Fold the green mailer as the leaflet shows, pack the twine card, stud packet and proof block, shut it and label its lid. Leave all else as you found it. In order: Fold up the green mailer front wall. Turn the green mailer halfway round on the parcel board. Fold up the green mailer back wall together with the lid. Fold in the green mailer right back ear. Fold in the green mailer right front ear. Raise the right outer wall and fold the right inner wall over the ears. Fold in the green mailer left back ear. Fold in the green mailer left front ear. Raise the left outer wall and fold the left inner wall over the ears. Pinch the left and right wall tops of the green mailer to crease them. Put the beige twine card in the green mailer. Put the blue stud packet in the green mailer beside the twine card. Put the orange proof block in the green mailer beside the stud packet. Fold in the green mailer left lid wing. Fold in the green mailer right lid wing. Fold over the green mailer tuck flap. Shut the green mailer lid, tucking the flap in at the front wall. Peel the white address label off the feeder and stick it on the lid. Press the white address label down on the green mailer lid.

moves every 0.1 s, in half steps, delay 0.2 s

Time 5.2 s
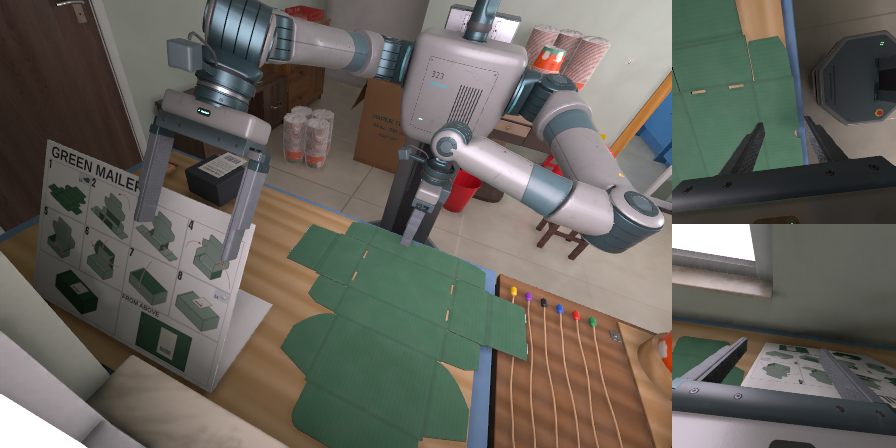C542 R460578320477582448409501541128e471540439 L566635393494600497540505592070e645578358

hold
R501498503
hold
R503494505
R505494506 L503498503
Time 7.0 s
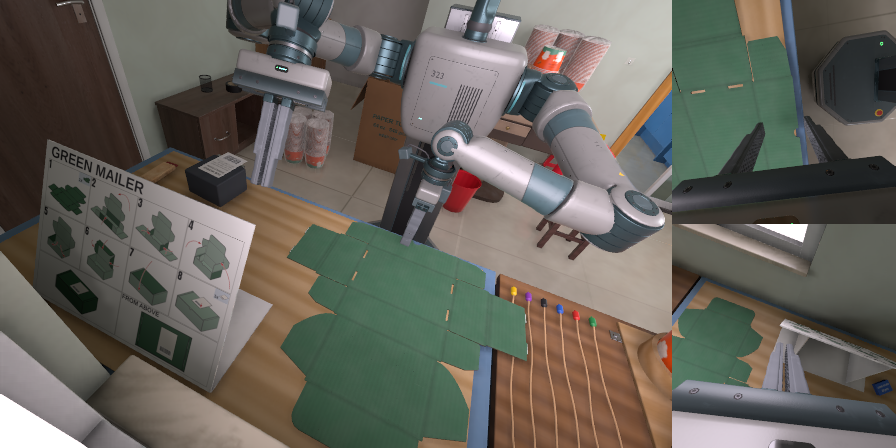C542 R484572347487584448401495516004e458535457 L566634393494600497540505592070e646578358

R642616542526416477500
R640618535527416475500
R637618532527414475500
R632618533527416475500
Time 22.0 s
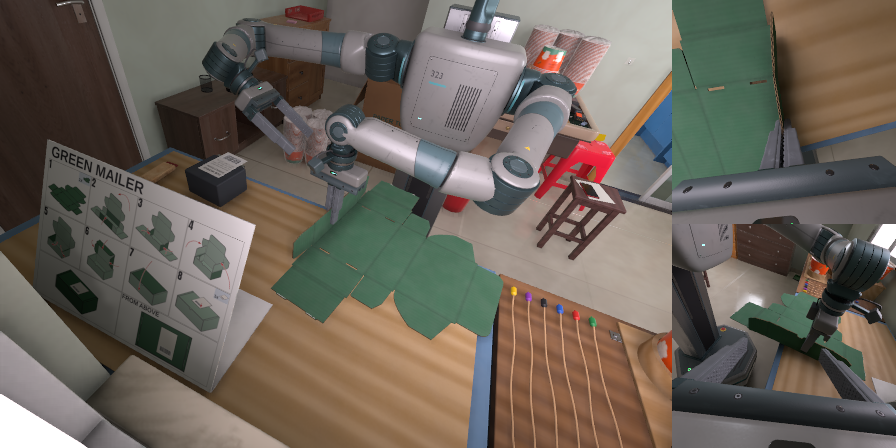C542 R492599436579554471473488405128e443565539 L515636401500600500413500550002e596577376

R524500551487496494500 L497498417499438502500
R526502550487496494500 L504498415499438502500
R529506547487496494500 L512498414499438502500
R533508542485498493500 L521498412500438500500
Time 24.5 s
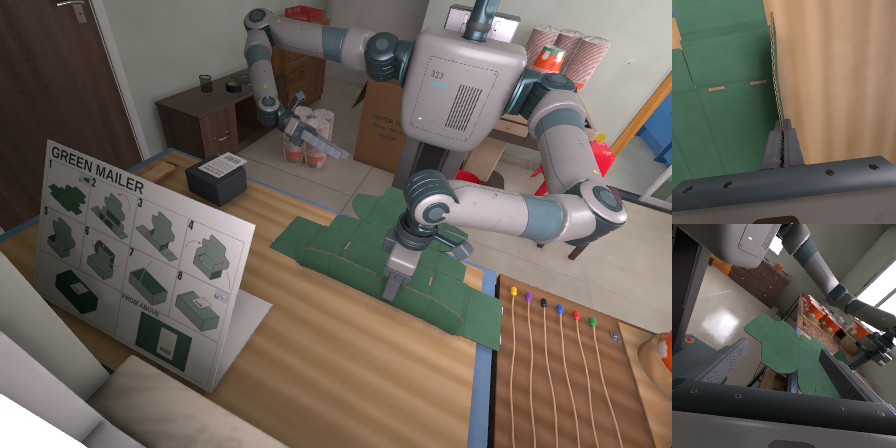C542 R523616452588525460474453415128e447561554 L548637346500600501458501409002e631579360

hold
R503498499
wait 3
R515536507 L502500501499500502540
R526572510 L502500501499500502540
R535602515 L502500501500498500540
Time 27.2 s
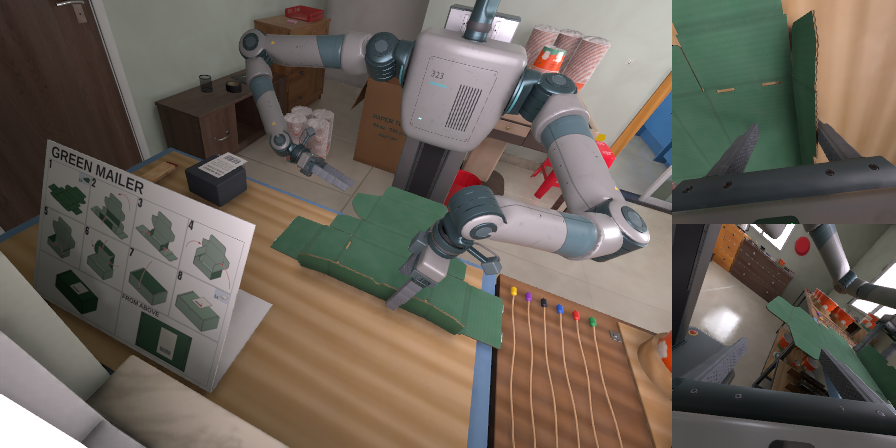C542 R532644455588524459473453416128e445575544 L553637352480597513458503410090e649588360

R524498476500498500500 L500512492
R547498456 L499524483
R572498443 L497532482
R588498448 L500530487500498500500
R594498454 L499526496
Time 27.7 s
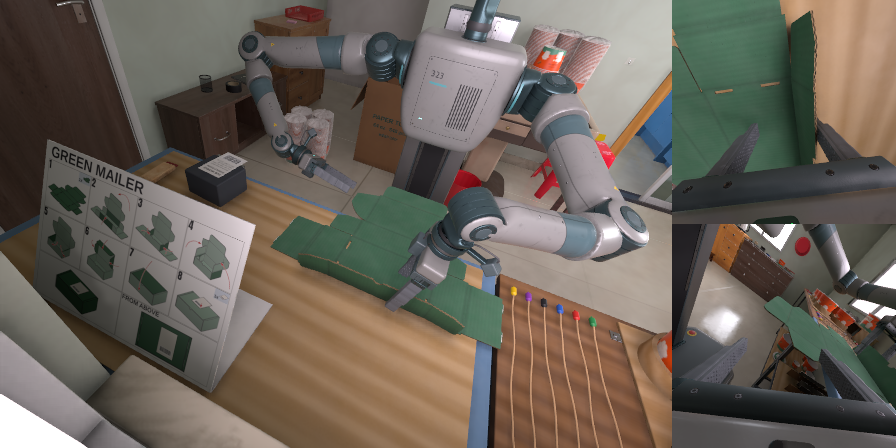C542 R535644453588524459474453416128e444577541 L553639351480597513457503410090e649588360

R597498457 L502522501
R597498457
R594498460 L503516503
R568498471
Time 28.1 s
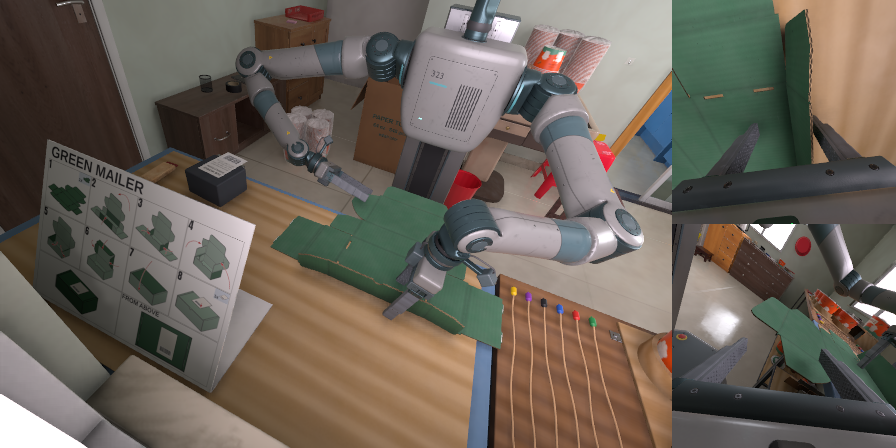C542 R549644444588524460474453415128e444587530 L553643349479597513458503409090e648590360

hold
hold
hold
hold
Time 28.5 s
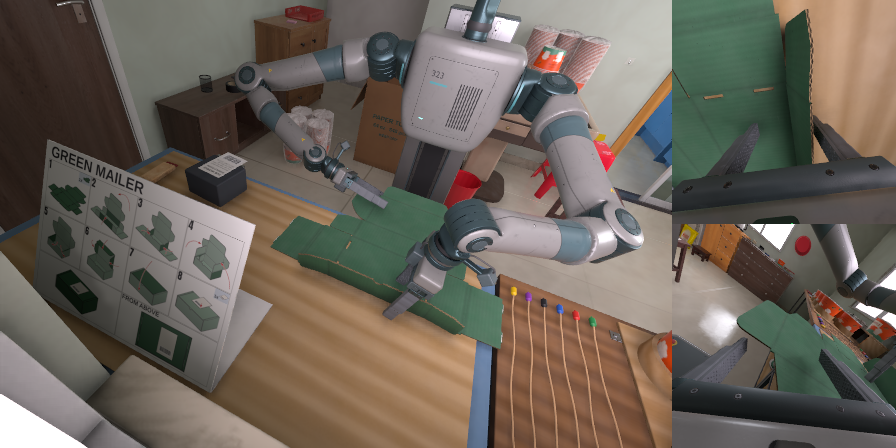C542 R561644439588524460474453415128e445594519 L553643349479597513458503409090e648590360

R503452505500498494460e493478502
R502408507500496485460e490468518
R495374496500502475473e492468533
R484366478500510466500e497482543
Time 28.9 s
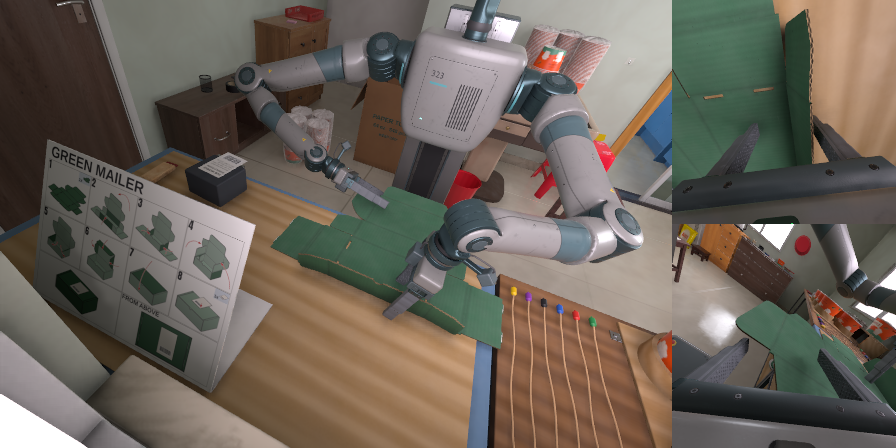C542 R561643439588523460474454415107e445593519 L553643349479597513458503409090e648590360

R470374455503518465500
R458390432506522468500
R447420408513524479500
R440450389518524489500
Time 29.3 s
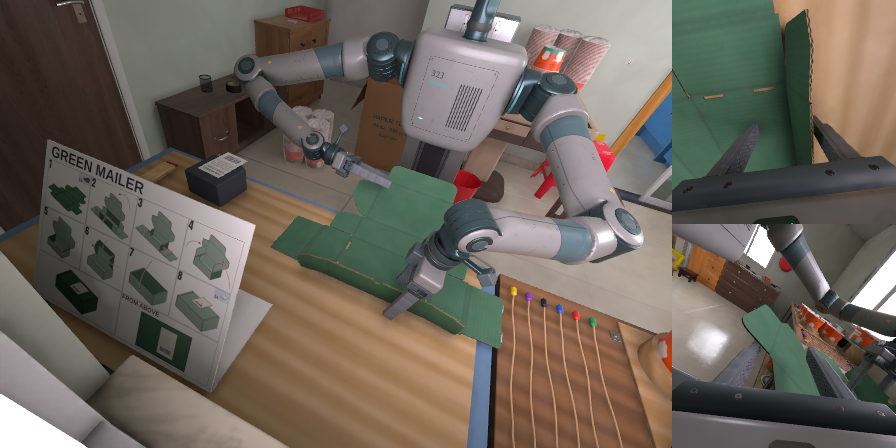C542 R559623437590510456464459416080e444589524 L553643349479597513458503409090e648590360

R436474377521522498500
R436488375526520504500 L503516503
R442504383531516508500
R450518398534512511500
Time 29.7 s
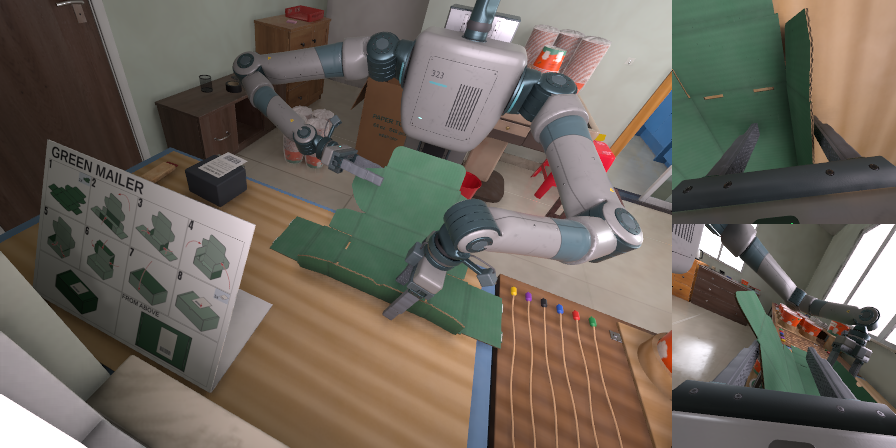C542 R550613421584507447451470419080e443586522 L552643349479597513459503409090e648590360

R452530407538510514500e491420407
R452538412541508517500e494410404
R455544415543504518500e504412392 L503516503
R460550420543498518500e511412384 Le498516506
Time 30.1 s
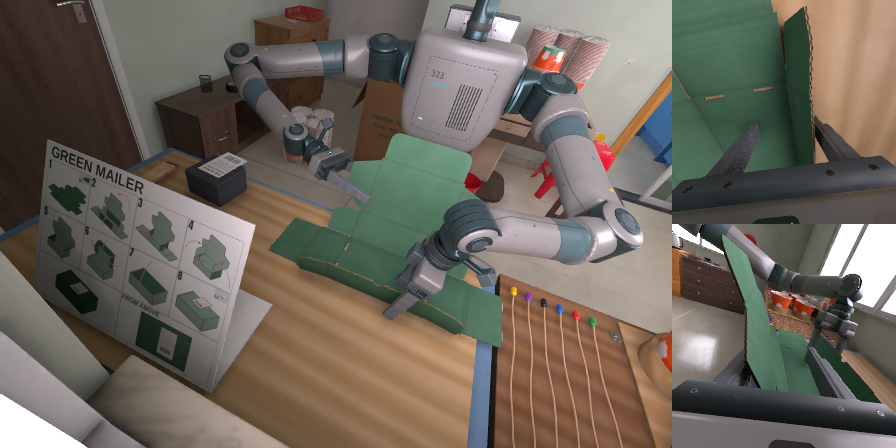C542 R541615403580520444446482417080e440576508 L552643349479597513459503409090e648590360

R466552428544490514500
R471556439544486512500
R483548461534484511500
R499536496520486510500
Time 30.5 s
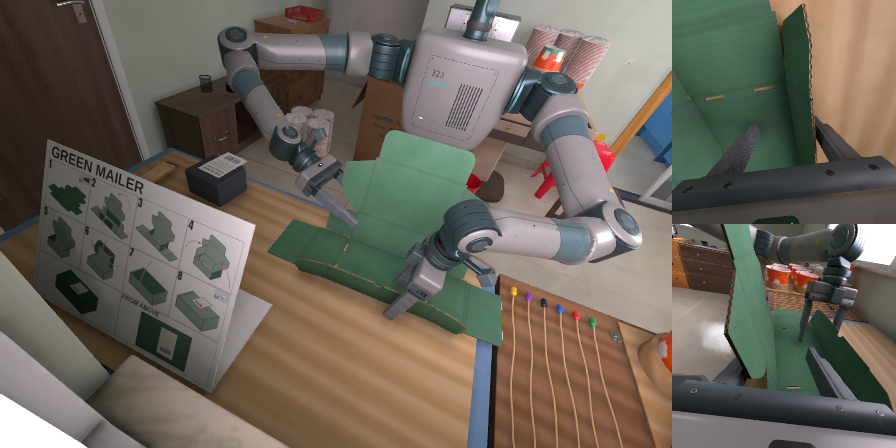C542 R534622391579539452448498414081e441563491 L552643349479597513459503409090e648590361

R518524531503488511500
R531510556488490511500
R529502555484492510500
hold
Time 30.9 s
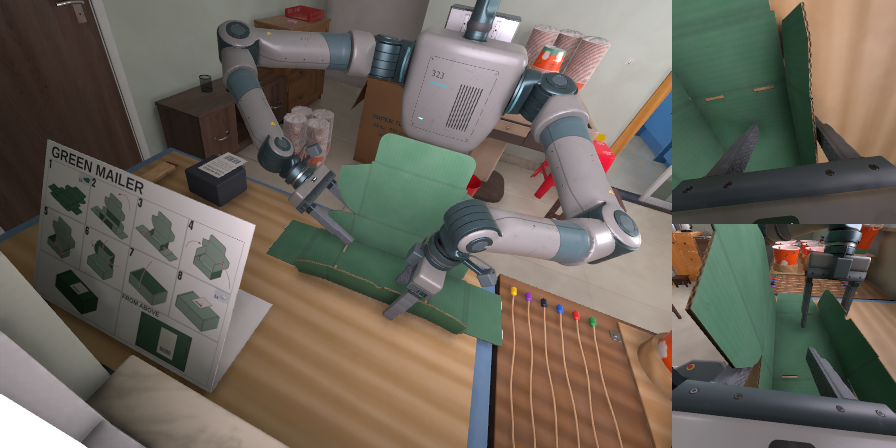C542 R532628388580549465456508411080e444558480 L552643349479597513458503409090e648591361

R509498518
hold
hold
hold
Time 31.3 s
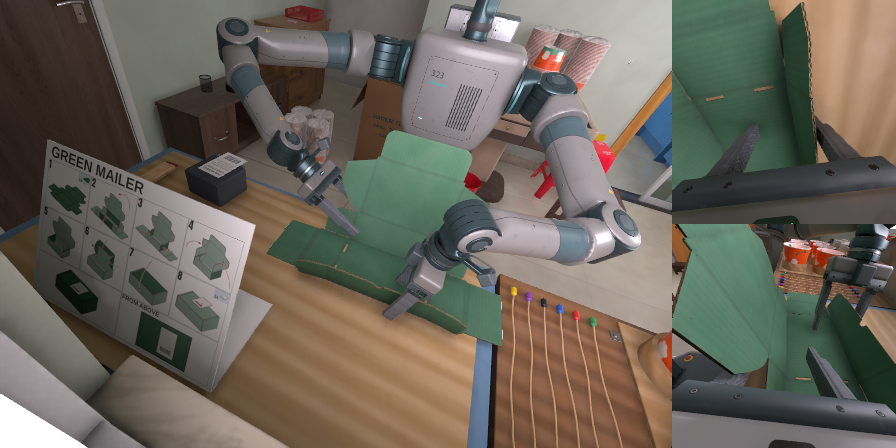C542 R536629394579550464458500409080e443557484 L552643349479597512458503409090e648591361

R504498501500500500460
R502498501500500500460
R502498501500500500460
R501500498500500500460
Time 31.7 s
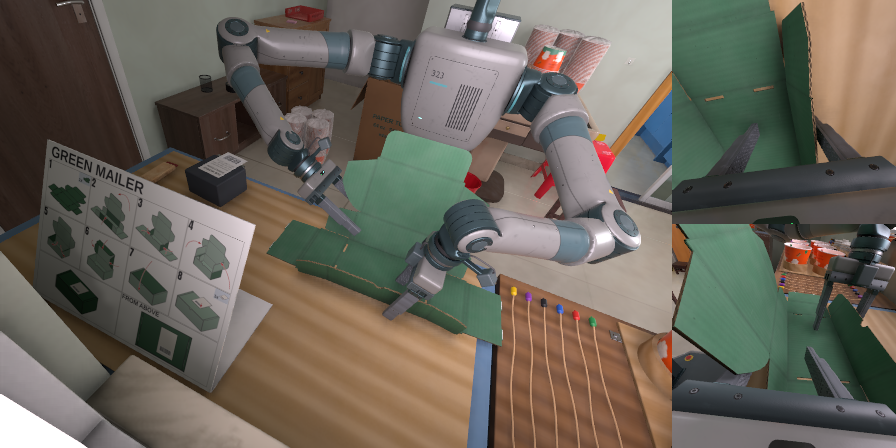C542 R536629395579550464459500409060e443557484 L552643349479597512458503409090e648591361

R503500499500500500460
hold
hold
hold
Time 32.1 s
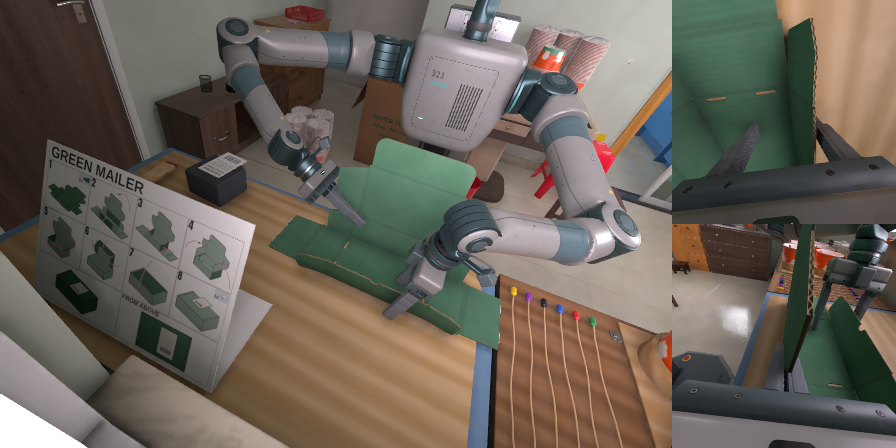C542 R536628394579550463458499409002e443557484 L552643349479597513458503409090e648591361

L503508503
L503470503
L503428503
L501386503499504502500
L504372501497512503500
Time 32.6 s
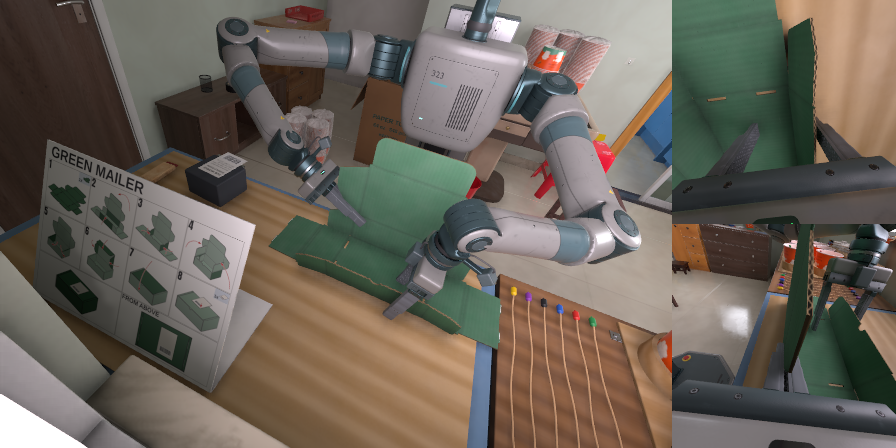C542 R536628394579550463458499409002e443557484 L553642349480597513458504409090e648591361

L509392499491536508500
L514420496486562512500
L516448495481580515500
L516464495479588519500
